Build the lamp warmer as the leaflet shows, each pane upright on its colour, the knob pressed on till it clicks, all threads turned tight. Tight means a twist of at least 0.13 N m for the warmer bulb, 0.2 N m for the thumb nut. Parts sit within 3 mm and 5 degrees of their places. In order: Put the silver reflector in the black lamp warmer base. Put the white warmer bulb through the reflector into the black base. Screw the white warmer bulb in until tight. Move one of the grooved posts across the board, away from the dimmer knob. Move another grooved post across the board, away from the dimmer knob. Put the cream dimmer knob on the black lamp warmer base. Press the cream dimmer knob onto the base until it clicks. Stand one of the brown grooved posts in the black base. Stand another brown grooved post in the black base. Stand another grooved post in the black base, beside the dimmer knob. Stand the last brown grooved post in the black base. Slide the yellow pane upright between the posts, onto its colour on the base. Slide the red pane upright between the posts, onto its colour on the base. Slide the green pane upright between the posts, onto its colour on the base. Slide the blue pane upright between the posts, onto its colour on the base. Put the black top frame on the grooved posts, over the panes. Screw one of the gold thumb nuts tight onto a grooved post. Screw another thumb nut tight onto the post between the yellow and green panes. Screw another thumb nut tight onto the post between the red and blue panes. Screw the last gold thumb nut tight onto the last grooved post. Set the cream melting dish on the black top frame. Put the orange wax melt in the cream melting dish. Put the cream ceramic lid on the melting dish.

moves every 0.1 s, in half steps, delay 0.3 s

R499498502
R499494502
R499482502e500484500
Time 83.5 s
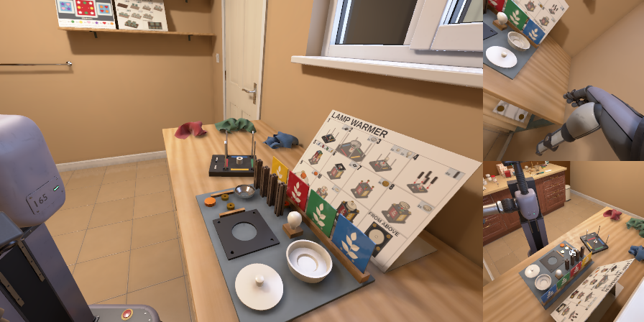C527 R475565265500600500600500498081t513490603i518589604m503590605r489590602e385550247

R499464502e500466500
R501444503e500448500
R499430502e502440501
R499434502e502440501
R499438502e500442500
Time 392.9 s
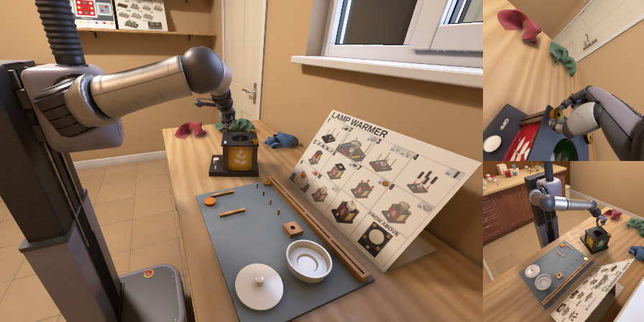C527 R488580468505600499528500596010t515523604i515554606m506538553r491537547e478516375

R498500500500568498500
R498500500500550500500
R498500500500530500500
hold
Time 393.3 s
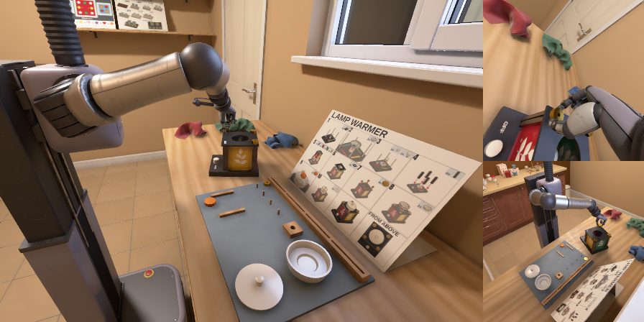C527 R487580468505600497549500587010t515523604i515554606m506538553r491537547e476513378

hold
hold
hold
R498502500500502500500t502510497i500490497
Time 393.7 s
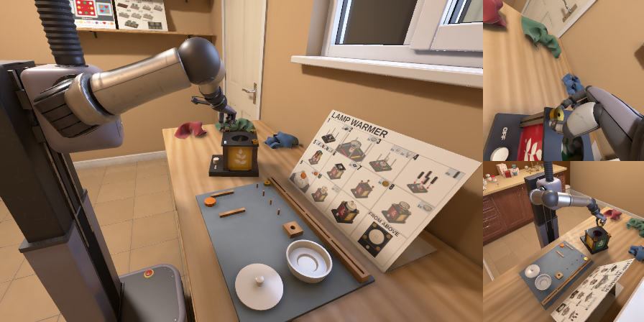C527 R487580468504600497563500578010t515523604i515554606m506538553r491537547e476512380

R498502500500504500500t501500500i500499500
R496502500502502504500t500499500i500501500
R498500500507498508500t500497500i500503500
R502498496t500496500i501503500
R507494489504498506500t499492500i500508500m500499502r500499502
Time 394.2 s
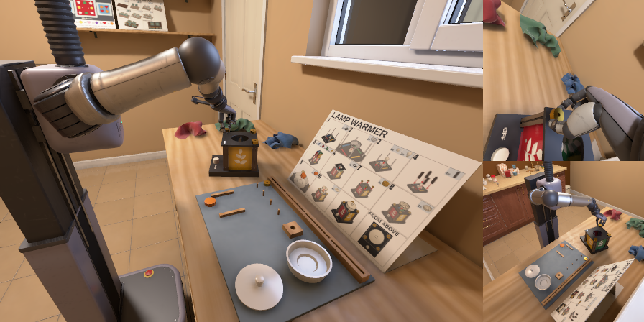C527 R487580468504600497564500577012t515522604i515555606m506538553r491537547e476512380

R511494481t499494500i499507500m500500505r500499504
R514494477i498505499m500500505r500499504
R526498498t499499500i498502499m500500505r500499505
R532498526m500499504r500499504e503514520
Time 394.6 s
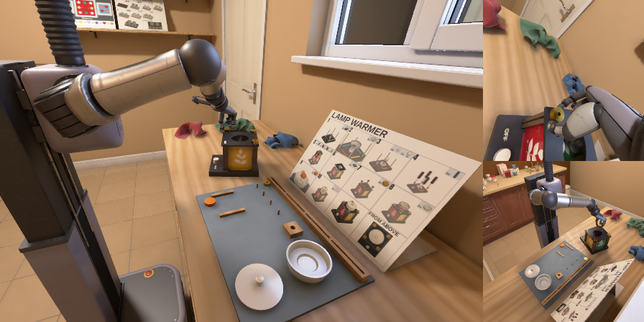C527 R488580467500600500563500577020t514516604i516561606m506537554r491536548e476512377

R502500554t499500500i499500500m500499504r500499503e500514548
R460500563r500499502
R428500523
R422498478
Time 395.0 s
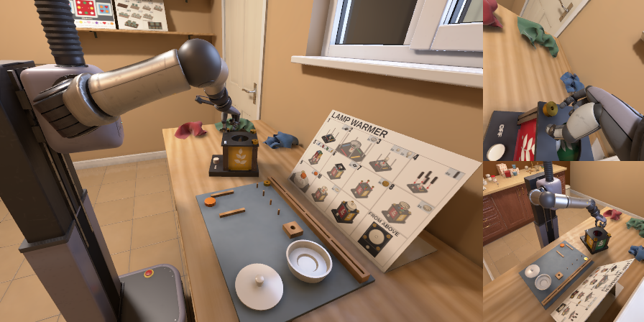C527 R492580467500600500563500577024t513514604i513564605m506537561r491535554e477514378

R468496440t507508500
R525498430t502503500e507498429
R564500471t500501500e507512465
R574502521t499499500e505522518
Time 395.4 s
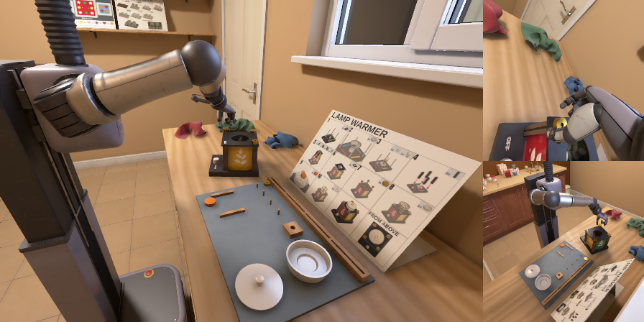C527 R483580470500600500563500577024t512513604i513564605m506536562r491534555e476511379

R527500562i499494500
R469498572i500499500
R430498531
R422498478
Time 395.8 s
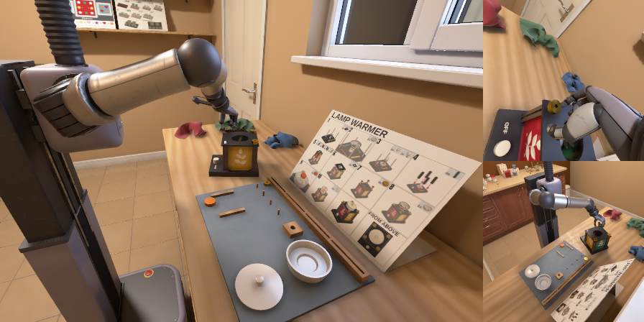C527 R491580466500600500563500577023t513515604i513565605m506536562r491534555e477513378

R469498438t507507500e504488442
R525500428t502503500
R566498471
R574502523
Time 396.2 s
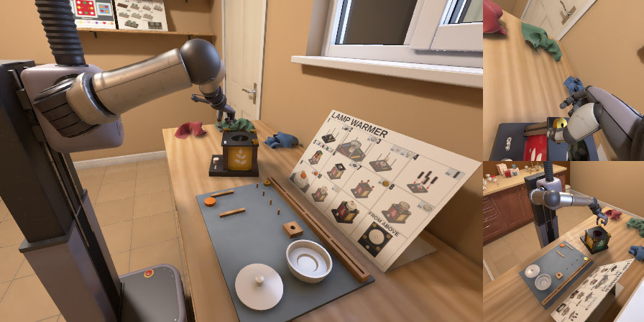C527 R483580470500600500563500577025t512513604i513564605m506536562r491534555e476511379

R527500562t499500500i499494499
R469500572i499498500
R430498531e492492529
R422496478t505503500i500501500e497486482
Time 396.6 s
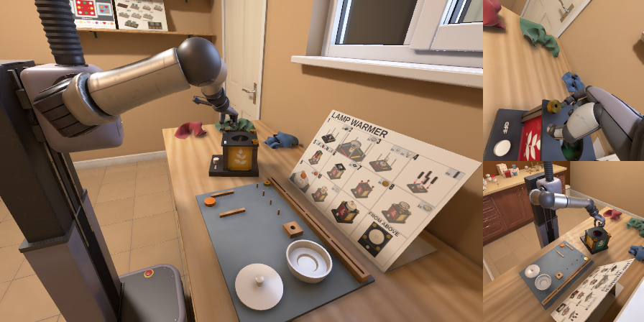C527 R491580466500600500563500577023t513515604i513565605m506536562r491534555e476512378

R470496440t508507500e504490442
R525498430t502502500
R566500471
R572502523i499495500
